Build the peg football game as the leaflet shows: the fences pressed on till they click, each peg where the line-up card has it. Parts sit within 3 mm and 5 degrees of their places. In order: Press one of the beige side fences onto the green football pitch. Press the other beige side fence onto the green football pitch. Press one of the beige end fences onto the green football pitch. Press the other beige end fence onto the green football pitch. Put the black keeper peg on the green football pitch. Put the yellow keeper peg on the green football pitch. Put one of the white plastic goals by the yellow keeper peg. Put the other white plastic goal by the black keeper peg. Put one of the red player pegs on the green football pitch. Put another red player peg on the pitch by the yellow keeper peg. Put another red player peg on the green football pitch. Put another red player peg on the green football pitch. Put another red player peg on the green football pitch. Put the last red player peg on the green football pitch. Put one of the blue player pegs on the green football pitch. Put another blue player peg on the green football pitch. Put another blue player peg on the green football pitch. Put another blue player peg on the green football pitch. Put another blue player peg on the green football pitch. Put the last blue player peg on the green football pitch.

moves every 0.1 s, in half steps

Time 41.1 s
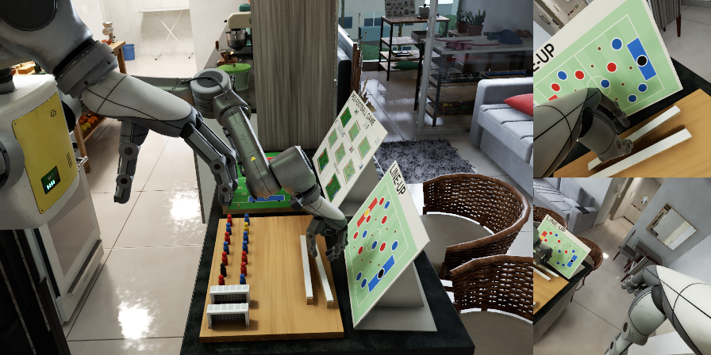C527 R472566370500600500600500499104t509490633i525612635m507613635r489613631e365541346 L528665469481598499402480493021t515468634i526431635m507431635r489457571e462586540

L497496504
L499496506
hold
hold
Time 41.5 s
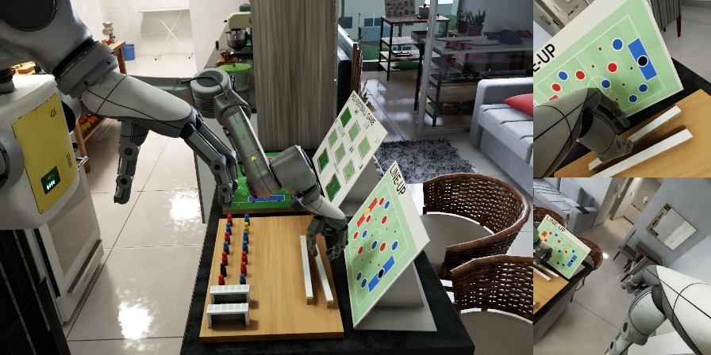C527 R472566370500600500600500499104t509490633i525612635m507613635r489613631e365541346 L529665470481598499402481493021t515468634i526431635m507431635r489457571e462586541

L495498503
hold
L497504504
L497522504500500502500
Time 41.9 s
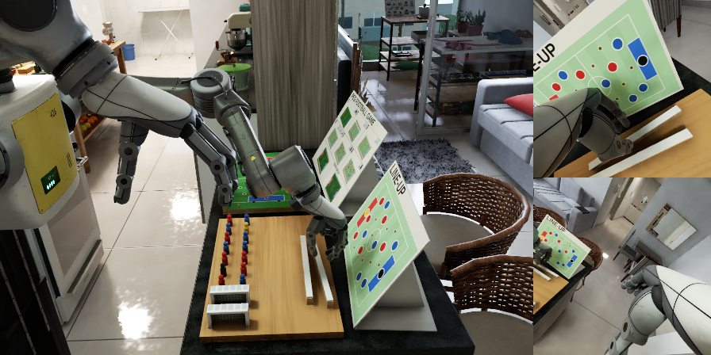C527 R472566370500600500600500499104t509490633i525612635m507613635r489613631e365541346 L528665470481598499402481493021t515468634i526431635m507431635r489457571e462586541

L497536504
L498542502
L498538502
L497526504
